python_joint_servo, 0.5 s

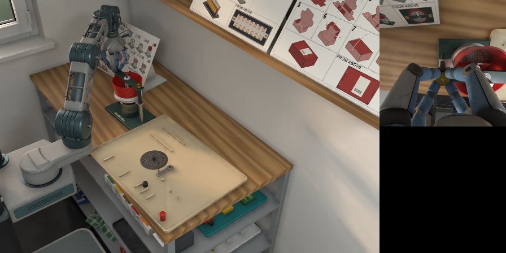R joints -1 -41 35 53 3 93 169, 573 308 229, 0 0 -100, -64 -77 0, 21, tips 0 -19 156, 20 0 157, 0 21 156, -20 0 157. Torso joints 593. Base. Camera -183 -1283 1263, 47 62 -63, 80 -60 1
arm.servo_j([-0.019, -0.710, 0.604, 0.919, 0.047, 1.621, 2.950])
arm.gripper.move(0.021)
arm.move_thumb(0.000, -0.019, 0.156)
arm.move_index(0.020, 0.000, 0.157)
arm.move_middle(0.000, 0.021, 0.156)
arm.move_ring(-0.020, 0.000, 0.157)
torso.move(0.593)
base.move(0.000, 0.000, 0.000)

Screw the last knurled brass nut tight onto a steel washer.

arm.servo_j([-0.161, -0.561, 0.522, 1.055, 0.254, 1.563, 3.036])
arm.gripper.move(0.006)
arm.move_thumb(0.000, -0.009, 0.152)
arm.move_index(0.003, -0.001, 0.148)
arm.move_middle(0.000, 0.005, 0.149)
arm.move_ring(-0.002, -0.001, 0.148)
torso.move(0.595)
